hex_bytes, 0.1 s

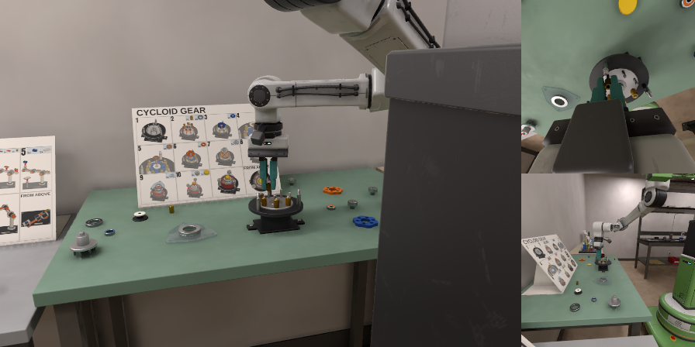R 16 289 916, 0 100 0, 99 0 -10, 12. Base. Camera 389, 0 28 96, 100 1 0

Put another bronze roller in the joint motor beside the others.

7F87FB81D800800800FFF800800800
